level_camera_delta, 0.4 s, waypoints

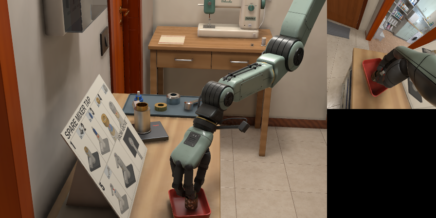R 79 730 1111, 0 100 0, -66 0 -75, 16, tips 19 38 148, 30 72 150, 8 74 149, -14 52 67. Base. Camera 790, 0 41 91, 100 0 0

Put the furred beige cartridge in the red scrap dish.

R500500500500501500499t500499500i500501500m500501500r500500500 B501500500
